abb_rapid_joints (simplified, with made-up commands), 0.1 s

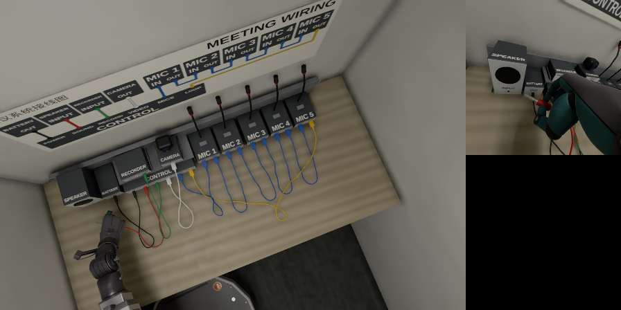R joints -2 79 9 -11 -39 47, 666 24 142, 18 28 -94, 84 -54 0, 0, tips 19 36 104, 19 58 103, 6 33 75, -8 29 70, -16 29 62. Torso joints 699. Base. Camera 497 -411 1404, 17 -7 -98, -42 -91 0
MoveAbsJ [-1.9,79.0,9.3,-11.4,-39.0,47.3], v10, fine, tool0;
g_MoveTo 0.0;
Set_thumb [18.6,36.4,104.0];
Set_index [19.2,58.0,103.2];
Set_middle [6.5,32.6,75.0];
Set_ring [-8.0,28.6,70.0];
Set_little [-16.4,29.3,62.0];
Set_torso [698.9];
Set_base [0.0,0.0,0.0];

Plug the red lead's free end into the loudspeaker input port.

MoveAbsJ [-7.9,77.9,9.0,-25.8,-42.9,70.7], v600, fine, tool0;
Set_thumb [20.1,53.8,91.7];
Set_index [22.8,41.6,91.2];
Set_middle [6.4,32.6,75.4];
Set_ring [-8.2,28.6,67.9];
Set_little [-15.5,29.5,64.0];
Set_base [-0.2,0.0,0.0];
